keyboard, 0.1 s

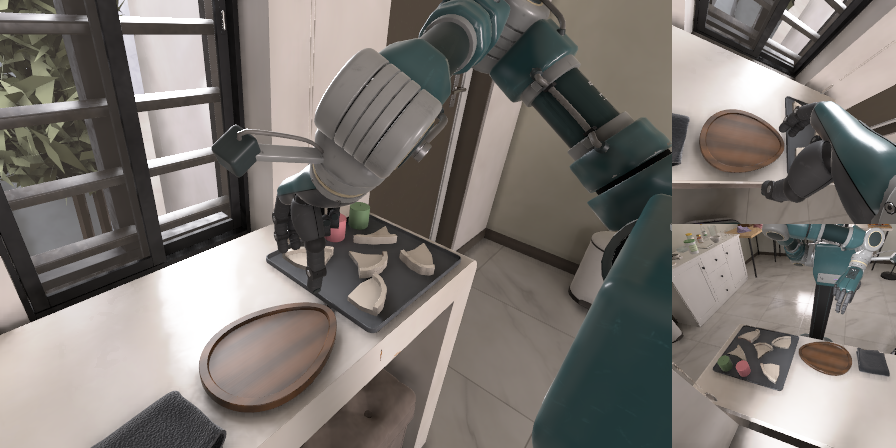R -27 261 373, -2 100 0, -42 -1 91, 69, tips 15 4 124, 24 87 125, 6 90 125, -10 40 66, -21 39 59. Base. Camera 514, 3 49 87, 100 -6 0

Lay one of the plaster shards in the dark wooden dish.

> d10 f9 w14 e7 x22 thumb 0 4 0 index 0 -4 0 middle 0 -4 0
